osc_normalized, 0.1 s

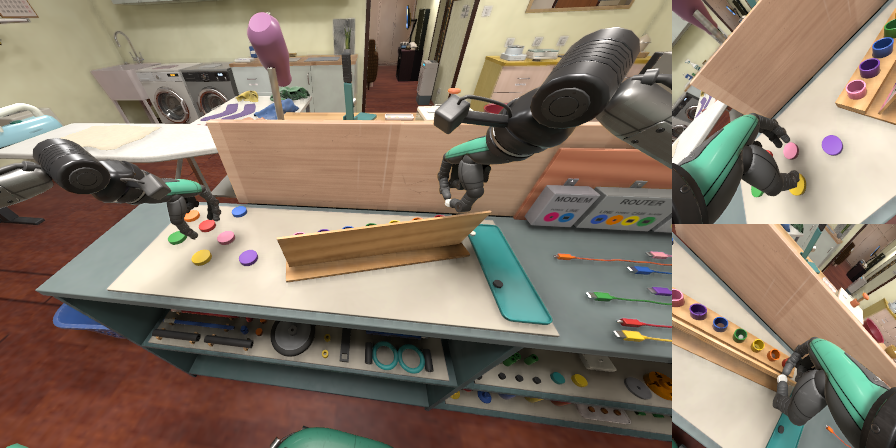R 506 -110 213, -9 -2 -100, 96 25 -9, 4, tips 18 33 107, 18 58 108, 7 45 62, -10 42 56, -22 41 51. L 454 389 137, 1 1 -100, -99 11 0, 45, tips 15 -17 124, 24 -77 125, 6 -77 125, -10 -40 66, -22 -39 59. Base. Head 12 34. Camera 158 18 464, 71 17 -68, 20 -98 -3

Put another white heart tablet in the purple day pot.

[0.046, 0.140, 0.005, 0.000, 0.000, 0.000, 1.00, 0.000, 0.000, 0.000, 0.000, 0.000, 0.000, 0.000, 0.000, 0.000, 0.000, 0.000, 0.000, 0.000, 0.000, 0.000, 0.000, 0.007, 0.000, 0.000, 0.000, 0.000, 0.06, 0.000, 0.000, 0.000, 0.000, 0.000, 0.000, 0.000, 0.000, 0.000, 0.000, 0.000, 0.000, 0.000, 0.000, 0.000, 0.000, 0.000, 0.000, 0.000, 0.000]
